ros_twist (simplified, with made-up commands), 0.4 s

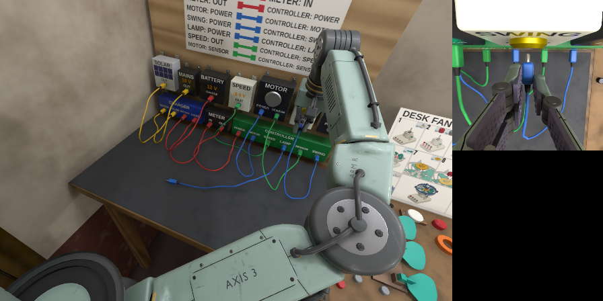R 822 -209 176, 26 -1 -96, -1 -100 0, 12. Base. Camera 252 -152 523, 70 22 -68, 36 -93 8

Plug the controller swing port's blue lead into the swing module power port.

twist: {linear: {x: 0.037, y: 0.001, z: 0.000}, angular: {x: 0.00, y: -0.03, z: 0.00}}
gripper: {position: 0.000}
cmd_vel: {linear: {x: 0.000, y: 0.000}, angular: {z: 0.000}}
